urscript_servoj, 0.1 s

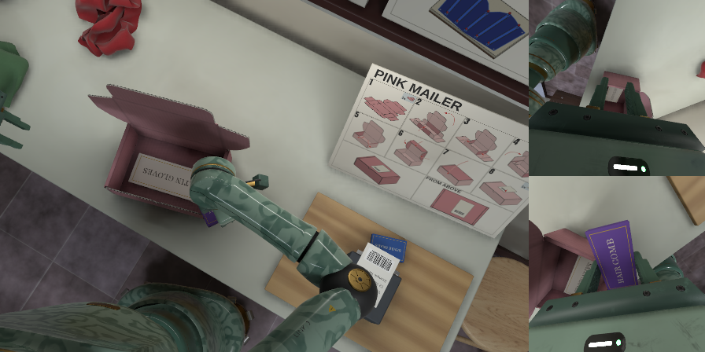R joints 55 41 -73 111 96 -111 -25, 388 -174 114, 0 0 -100, -81 -59 -1, 56. L joints 88 59 -97 101 125 -81 -35, 445 254 210, -4 -33 -94, 99 -10 0, 31. Torso joints 450. Base. Camera 214 -305 1135, 24 5 -97, 17 -99 -1
servoj([0.9577, 0.7184, -1.2760, 1.9375, 1.6822, -1.9294, -0.4322]) # right
rq_move(125) # right
servoj([1.5359, 1.0223, -1.6958, 1.7556, 2.1896, -1.4124, -0.6117]) # left
rq_move(184) # left
set_torso([0.450])
set_base([0.000, 0.000, 0.0000])

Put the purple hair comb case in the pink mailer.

servoj([1.0161, 0.5775, -1.3137, 1.8358, 1.7027, -1.9577, -0.2093]) # right
rq_move(147) # right
servoj([1.5352, 1.0230, -1.6954, 1.7553, 2.1903, -1.4117, -0.6133]) # left
set_base([0.000, 0.000, 0.0004])
